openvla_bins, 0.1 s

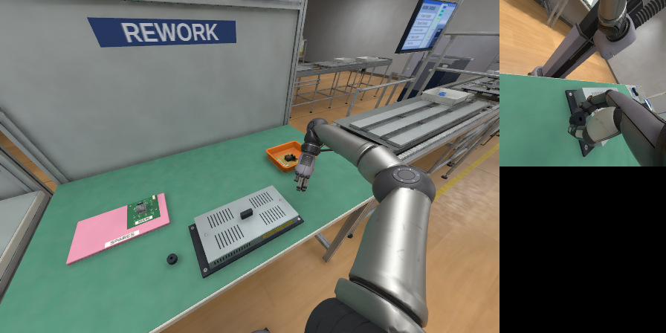R 189 68 595, 0 77 64, -48 55 -68, 18, tips 13 24 104, 20 55 105, 5 56 105, -9 35 47. Base. Camera 1306, 0 -77 -63

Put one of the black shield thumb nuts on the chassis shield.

119 130 124 128 111 115 10 128 126 128 128 128 128 128 128 128 128 128 128 128 128 128
